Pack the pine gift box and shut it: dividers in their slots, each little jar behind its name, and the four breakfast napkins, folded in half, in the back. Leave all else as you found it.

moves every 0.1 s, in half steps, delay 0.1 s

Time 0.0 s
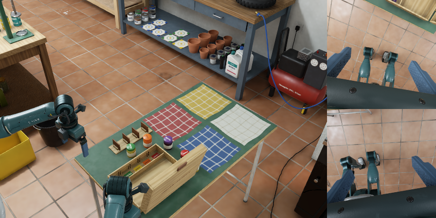C541 R476748386500600500581500441110e467712315 L421742467500600500581500441110e351707443

hold
E509502
E532506
E565512
E599518
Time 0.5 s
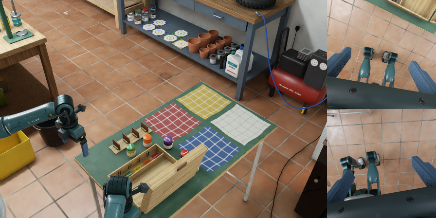C541 R476748386500600500581500441110e467712315 L421742467500600500581500441110e351707443

E626523
E642526
E644527
E633525
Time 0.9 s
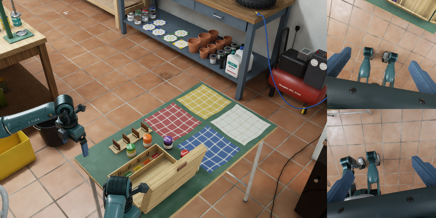C541 R476748386500600500581500441110e467712315 L421742467500600500581500441110e351707443

E608520
E573514
hold
hold
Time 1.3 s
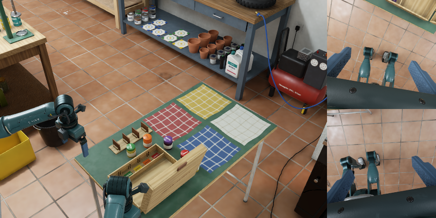C541 R476748386500600500581500441110e467712315 L421742467500600500581500441110e351707443

hold
hold
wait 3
E491503
E467512
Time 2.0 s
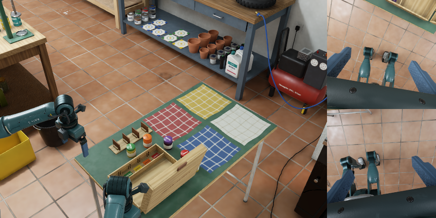C541 R476748386500600500581500441110e467712315 L421742467500600500581500441110e351707443

E433525
E399538
E376546
E369549
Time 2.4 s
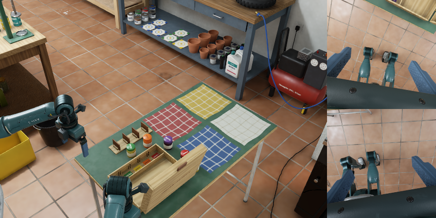C541 R476748386500600500581500441110e467712315 L421742467500600500581500441110e351707443

E378546
E404536
E440522
hold
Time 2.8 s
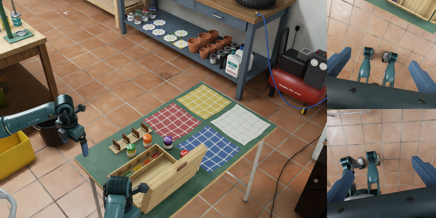C541 R476748386500600500581500441110e467712315 L421742467500600500581500441110e351707443

hold
hold
hold
hold
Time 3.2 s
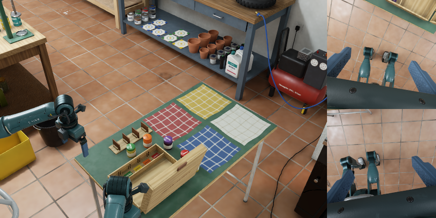C541 R476748386500600500581500441110e467712315 L421742467500600500581500441110e351707443

hold
E500498
E500482
E500454
E500425
E500412
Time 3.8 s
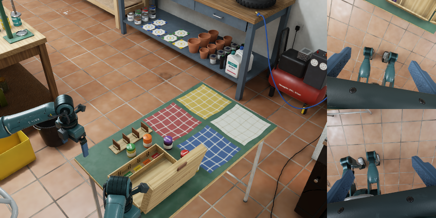C541 R476748386500600500581500441110e467712315 L421742467500600500581500441110e351707443

E500422
hold
hold
hold
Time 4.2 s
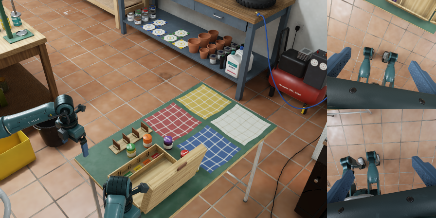C541 R476748386500600500581500441110e467712315 L421742467500600500581500441110e351707443

hold
hold
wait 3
B501502499
B502505497
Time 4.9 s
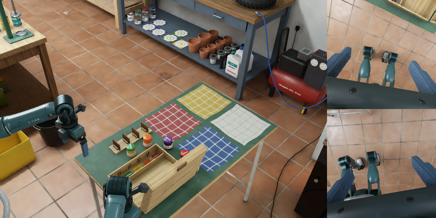C541 R476748386500600500581500441110e467712315 L421742467500600500581500441110e351707443

B503509495
B504512493
B506515491
B507518490
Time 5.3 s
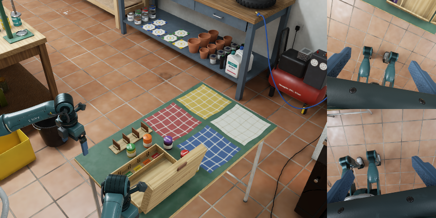C541 R474748388500600500580500440110e464712316 L420742469500600500580500440110e351707446

B508521488
B509524486
B510526485
B511529484
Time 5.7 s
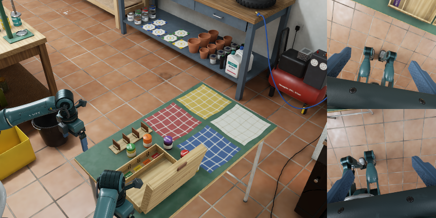C541 R470748392500600500578500437110e458712320 L419742475500600500577500437110e349707454

B512531482
B513533481
B514535480
B515537479
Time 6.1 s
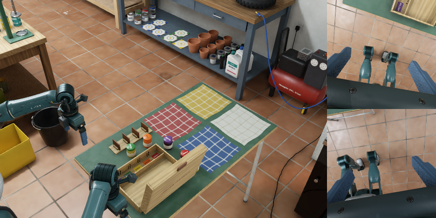C541 R464748398500600500574500433110e449712327 L418742484500600500574500433110e347707466

B515537478
B515538477
B515540477
B516541477
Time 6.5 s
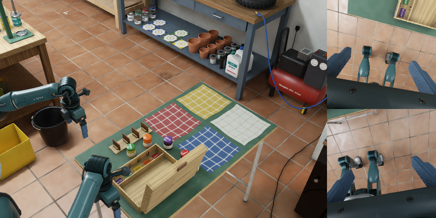C541 R458748406500600500570500428110e438712336 L417742495500600500570500428110e345707481

B516541477
B516540476
B516540476
B516540477
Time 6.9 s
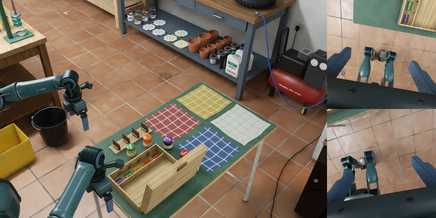C541 R451748415500600500565500424110e427712346 L417742506500600500564500424110e344707497

B516539478
B515538478
B514537478
B514535479
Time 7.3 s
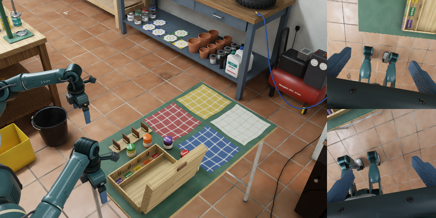C541 R446748424500600500559500420110e417712357 L417742517500600500559500419110e344707513

B513533481
B512531482
B511530483
B511527485
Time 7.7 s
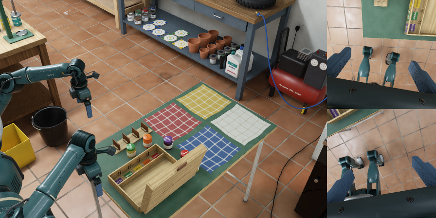C541 R442748431500600500555500416110e409712366 L418742526500600500555500416110e345707527

B510524486
B508521488
B507519489
B506516491
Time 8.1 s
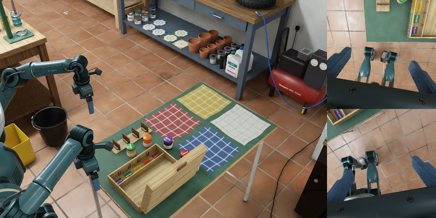C541 R439748437500600500552500414110e403712374 L419742533500600500551500414110e347707537

B505513493
B503509495
B502505497
hold
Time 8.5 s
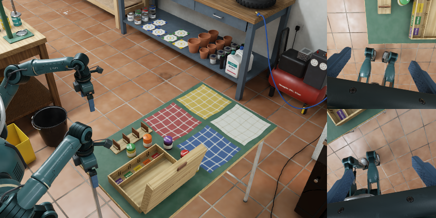C541 R438748440500600500550500413110e401712378 L420742536500600500550500413110e347707542

hold
hold
hold
hold
hold
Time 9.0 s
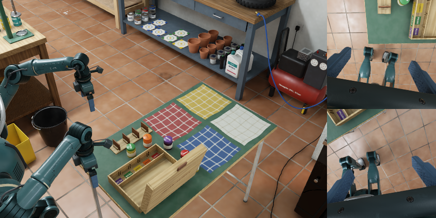C541 R438748440500600500550500413110e400712378 L420742536500600500550500413110e347707543

B500501499
B500503497
B499505494
B499508491
B498510488
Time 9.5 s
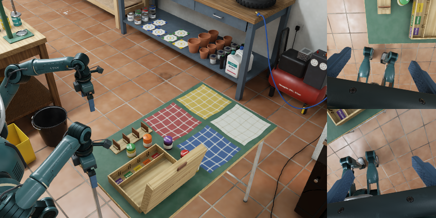C541 R437748440500600500549500413110e399712379 L420742536500600500549500413110e347707543

B498512485
B498514483
B498517481
B498519478
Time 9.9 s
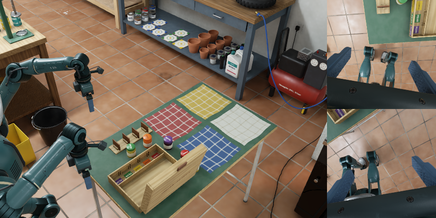C541 R432748439500600500545500411110e393712379 L420742536500600500545500411110e348707546

B498521475
B497522473
B497524471
B497526469
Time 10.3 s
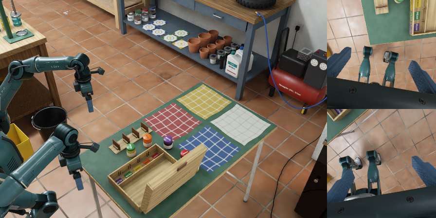C541 R425748438500600500538500408110e382712381 L420742535500600500538500407110e349707551

B497529467
B497531464
B496532462
B496533461
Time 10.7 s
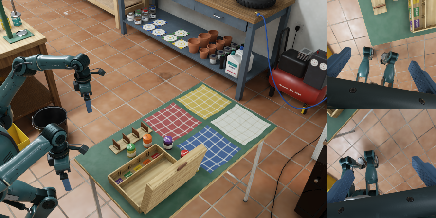C541 R416748438500600500529500404110e367712385 L420742535500600500529500404110e351707557

B496534460
B497536458
B496537456
B496538455
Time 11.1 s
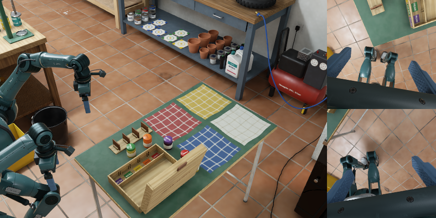C541 R404748439500600500517500401110e350712392 L420742535500600500517500401110e354707565

B496539453
B496540452
B496541452
B496541452
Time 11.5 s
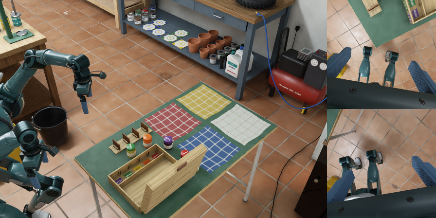C541 R391748441500600500503500400110e331712402 L420742534500600500503500400110e358707573

B496542451
B496542450
B496543450
B495542450
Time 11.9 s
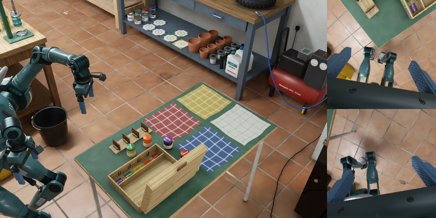C541 R377748446500600500489500401110e313712416 L420742534500600500489500401110e364707581

B495542450
B496542450
B496542451
B496542451
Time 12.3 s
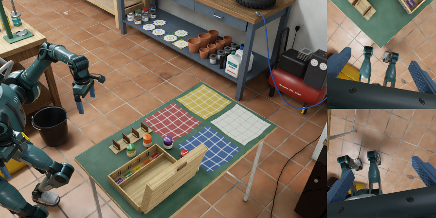C541 R365748452500600500475500403110e296712432 L419742533500600500475500403110e371707588

B496541452
B496540452
B496539453
B496538455
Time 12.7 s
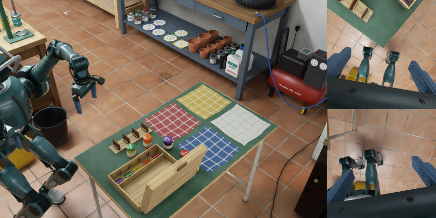C541 R354748460500600500461500408110e283712450 L419742533500600500461500408110e379707594

B496538456
B496537457
B496535458
B496533460
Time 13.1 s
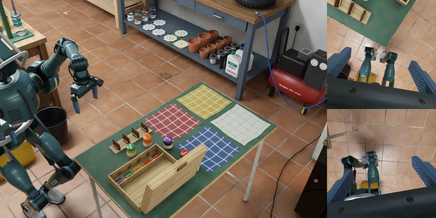C541 R345748469500600500450500413110e273712468 L419742532500600500450500414110e387707598

B497532462
B497531464
B497529466
B496527468
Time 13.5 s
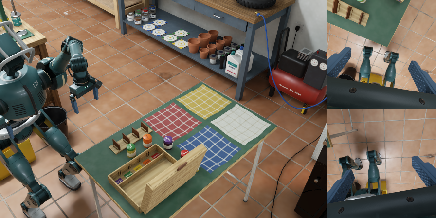C541 R338748477500600500441500420110e267712485 L419742532500600500441500420110e394707601

B497525470
B497523473
B498521475
B498519477
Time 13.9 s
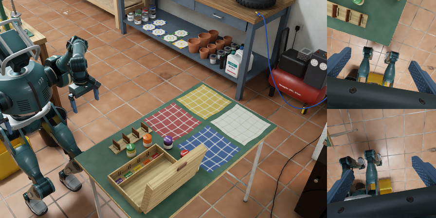C541 R333748484500600500434500425110e263712498 L418742532500600500434500425110e400707603

B498517479
B498515482
B498513485
B498511488
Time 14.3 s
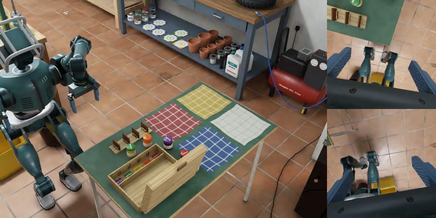C541 R330748489500600500430500429110e261712507 L418742532500600500430500429110e404707603

B498508491
B499506493
B500504495
hold
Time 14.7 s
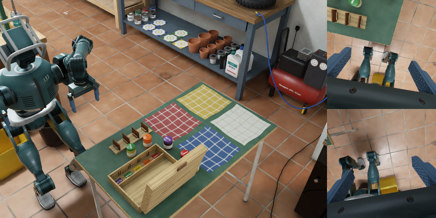C541 R329748491500600500428500431110e260712512 L418742532500600500428500431110e406707604

B501502500
B501505501
B502509500
B503514500
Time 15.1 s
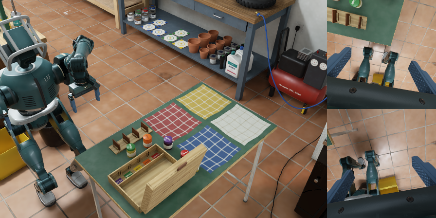C541 R330748492500600500428500431110e261712513 L419742532500600500428500431110e407707604

B504517500
B505520500
B506523500
B507527500
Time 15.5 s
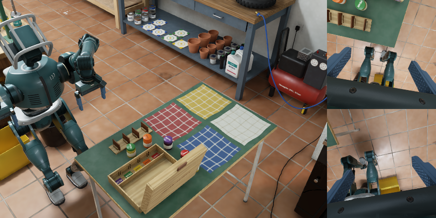C541 R337748496500600500428500431110e267712516 L425742536500600500428500431110e413707608

B507530500
B508532500
B508534500
B509536499
